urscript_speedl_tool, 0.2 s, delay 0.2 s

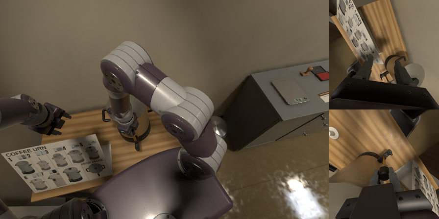R -164 722 309, 0 100 0, -31 0 -95, 28. L -403 553 268, -14 95 27, 37 -20 91, 59. Base. Camera 980, 0 86 52, 100 0 0

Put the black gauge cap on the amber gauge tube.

speedl(in_tool([-0.003, 0.000, 0.001, 0.00, 0.00, 0.00]), a=5) # right
rq_move(140) # right
speedl(in_tool([0.003, 0.000, 0.002, 0.00, 0.00, 0.00]), a=5) # left
rq_move(95) # left
set_base([0.000, 0.000, 0.00])
